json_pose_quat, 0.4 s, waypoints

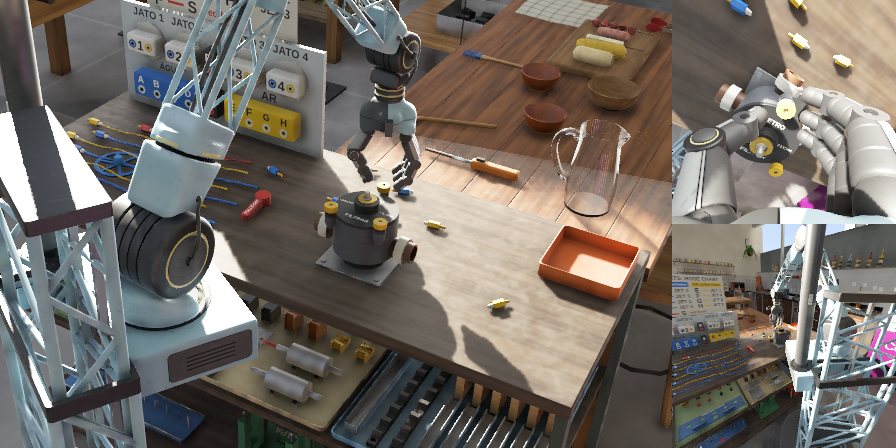R 642 256 991, 0 0 -100, 87 -50 0, 40, tips 0 -32 176, 30 29 178, 0 31 178, -30 30 178. Base. Camera -321 -1158 2010, 43 71 -56, 87 -50 4
{"arm": {"position": [0.642, 0.256, 0.991], "rotation": [0.000, -0.866, -0.500, 0.002], "gripper": 0.040, "thumb": [0.000, -0.032, 0.176], "index": [0.030, 0.029, 0.178], "middle": [0.000, 0.031, 0.178], "ring": [-0.030, 0.030, 0.178]}, "base": [0.000, 0.000, 0.000]}

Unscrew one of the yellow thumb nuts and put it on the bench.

{"arm": {"position": [0.644, 0.258, 0.990], "rotation": [-0.003, -0.988, -0.154, 0.002], "gripper": 0.039, "index": [0.030, 0.030, 0.178], "middle": [0.000, 0.030, 0.178]}}
